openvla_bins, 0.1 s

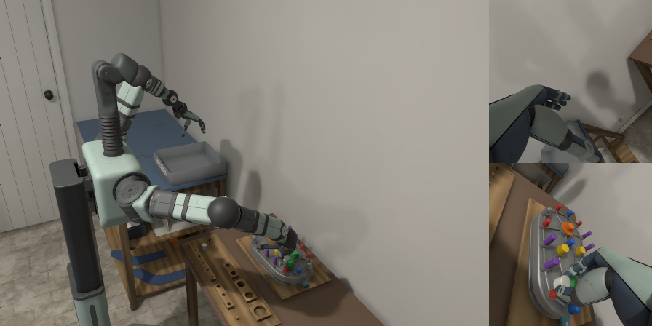R 136 352 1478, -4 88 47, 21 -45 87, 6, tips 13 27 104, 14 54 105, 6 37 53, -9 36 47. L -232 -136 1859, -3 88 47, -89 19 -42, 81, tips 13 10 103, 18 -89 104, 3 -89 105, -11 -90 102. Base. Camera 1108, 3 -88 -47

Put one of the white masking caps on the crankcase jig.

146 126 131 128 135 132 0 128 128 128 128 128 128 128 128 128 128 128 128 128 128 128 128 128 128 255 128 128 128 128 128 128 128 128 128 128 128 128 128 128 128
